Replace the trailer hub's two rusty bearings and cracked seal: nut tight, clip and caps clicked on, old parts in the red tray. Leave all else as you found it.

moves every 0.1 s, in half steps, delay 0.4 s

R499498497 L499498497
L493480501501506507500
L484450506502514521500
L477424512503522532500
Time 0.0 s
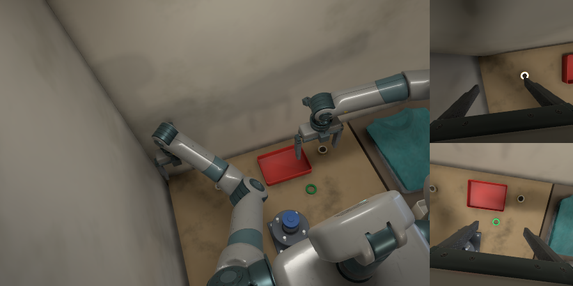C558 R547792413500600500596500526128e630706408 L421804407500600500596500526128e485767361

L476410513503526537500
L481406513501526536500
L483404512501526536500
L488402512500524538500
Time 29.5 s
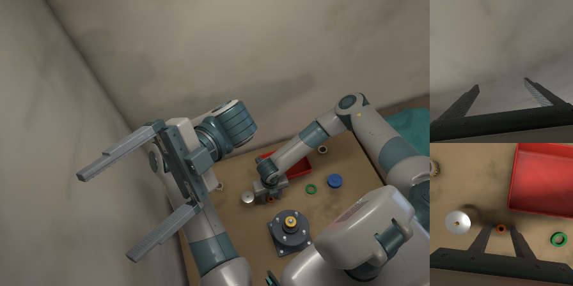C558 R503846390500600500596500526053e575742418 L447609289439470427525580446128e441694361

R505426486
R512406474e503442520
R518394456e503440520
R523392442
R528398429
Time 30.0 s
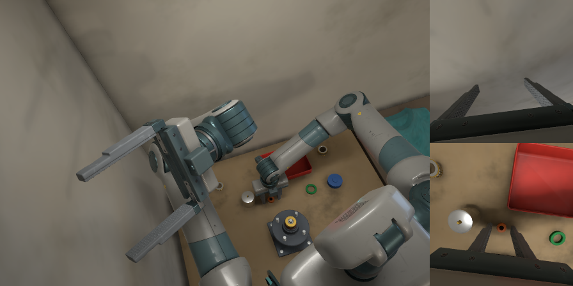C558 R503842390500600500597500526053e576739419 L447609289439470427525580446128e441694361

R532402421
R535410416
R536416412
R537426410
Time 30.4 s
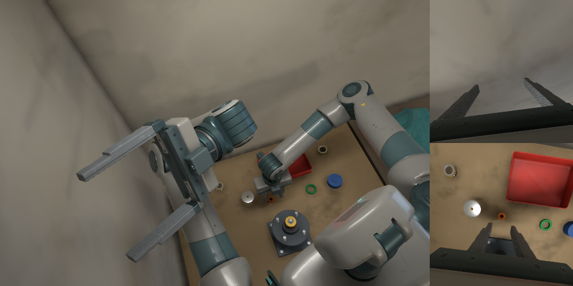C558 R506824382499600501597501526053e576729422 L447609289439470427525580446128e441694360

R536436409
R534454418
R528474429
R519508452e474514491
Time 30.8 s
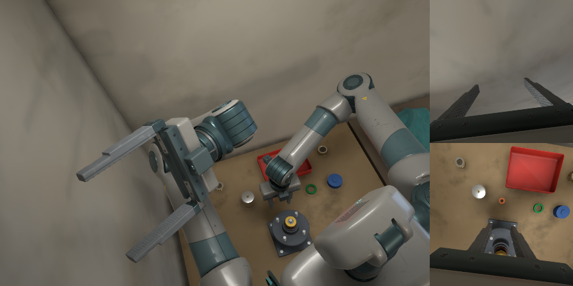C558 R512808368499600501597501526053e573723423 L447609289439470427525580446128e441694360

R510534473e489526492
R506544489
R504538495
R502524497
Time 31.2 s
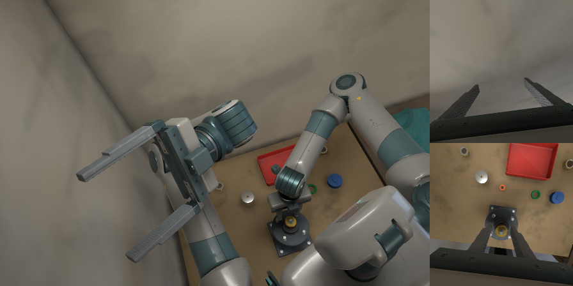C558 R518801355499600501597500526053e567724421 L447609289439470427525580446128e441694361

R501510498
hold
hold
hold
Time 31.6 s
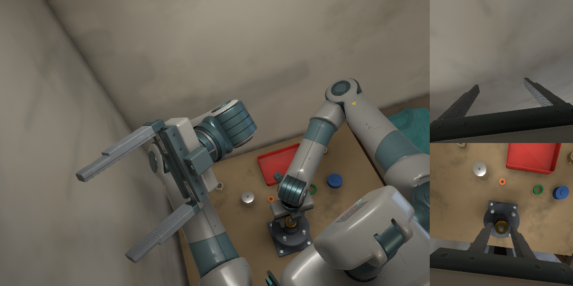C558 R519808353500600500597500526053e567728420 L447609289439470427525580446128e441694361

R501498498500500500460
R501498498500500500460
R501498498500500500461
hold
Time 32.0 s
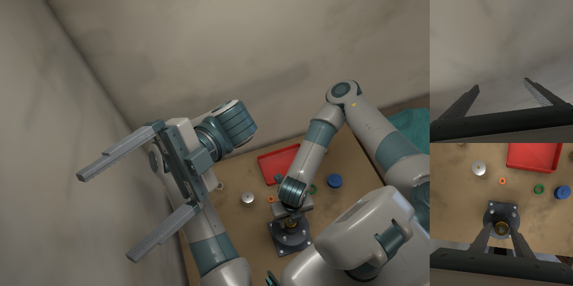C558 R519809353500600500596500526053e567729420 L447609289439470427525580446128e441694361

R500496497
R500478497
R500458497
R493446502
R484450511
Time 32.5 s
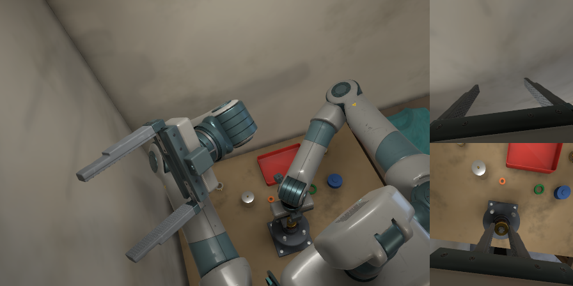C558 R519809353500600500597500526038e567728420 L447609289439470427525580446128e441694361

R460478527
R436510545
R421544556
R417568558
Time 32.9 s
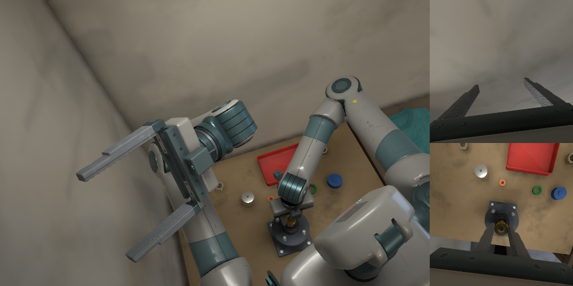C558 R517801353500600500596500526038e566723421 L447609289439470427525580446128e441694361

R421586556
R426598552
R436608545
R447614538
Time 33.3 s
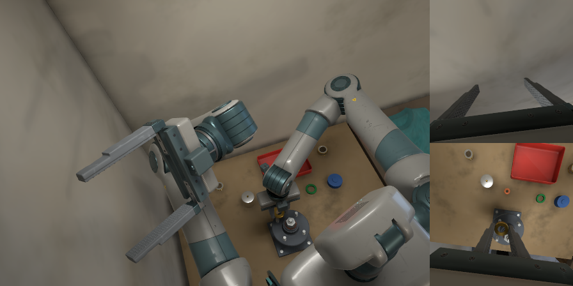C558 R505806362501600499597499526038e564724421 L447609289439470427525580446128e441694361

R462614527
R474608518e485558474
R486590509
R493570502
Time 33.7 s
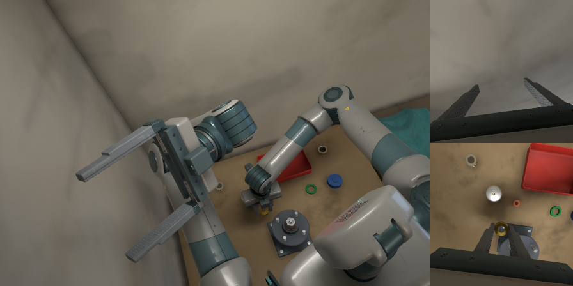C558 R493825371501600499597499526038e560734417 L447609289439470427525580446128e441694361

R498550499
R501536498
R500520500
R501510498
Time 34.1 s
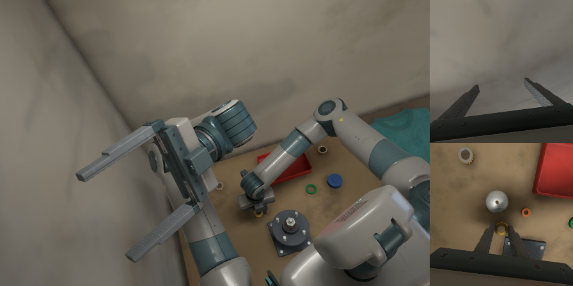C558 R490841373500600500596500526038e558743413 L447609289439470427525580446128e441694361

hold
hold
R502500497500500500515
hold
